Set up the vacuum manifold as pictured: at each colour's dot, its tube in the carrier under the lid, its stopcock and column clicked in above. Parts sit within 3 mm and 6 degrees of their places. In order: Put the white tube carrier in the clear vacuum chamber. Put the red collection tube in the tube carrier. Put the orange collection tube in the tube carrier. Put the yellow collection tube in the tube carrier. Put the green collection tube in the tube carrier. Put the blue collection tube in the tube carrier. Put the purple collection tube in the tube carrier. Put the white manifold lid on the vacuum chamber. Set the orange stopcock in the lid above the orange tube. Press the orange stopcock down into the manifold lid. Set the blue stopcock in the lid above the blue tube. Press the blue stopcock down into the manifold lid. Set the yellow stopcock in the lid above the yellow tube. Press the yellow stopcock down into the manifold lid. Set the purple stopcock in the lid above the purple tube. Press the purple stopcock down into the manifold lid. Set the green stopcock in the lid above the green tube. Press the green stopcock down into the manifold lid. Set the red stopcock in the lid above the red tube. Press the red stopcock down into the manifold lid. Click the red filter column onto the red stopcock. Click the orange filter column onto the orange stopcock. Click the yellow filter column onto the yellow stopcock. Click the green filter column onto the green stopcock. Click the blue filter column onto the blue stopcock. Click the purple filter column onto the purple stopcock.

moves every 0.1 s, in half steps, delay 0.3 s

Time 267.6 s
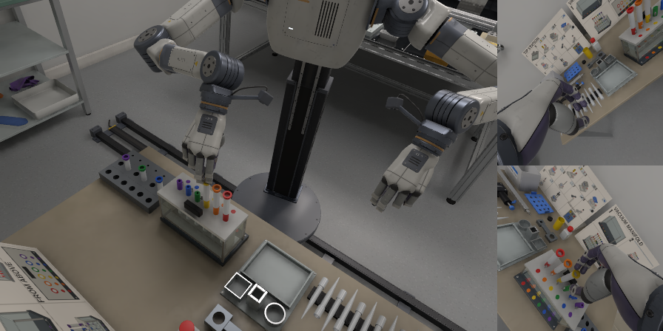C546 R494643379496600498476497403028t515525624i524568625m507568625r490540566l478540559e452617467 L590641364500600500567500574016t515469624i524438625m507437625r490460566l479461559e679601423

R500522498
R498524498i500501501e500502502
R498524500m500502501
hold
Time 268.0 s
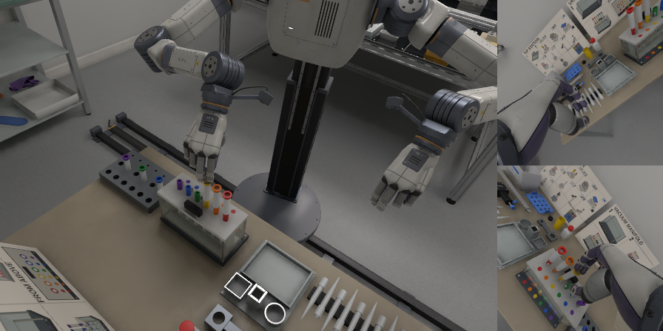C546 R495644380496600497476496403027t515525624i524567624m507567625r490540566l478540559e451618468 L591640364500600500567501574016t515469624i524438625m507437625r490460566l479461559e679601423

R496514502i500503502m499503502
R498504504
R498496504m500503502
R498492502
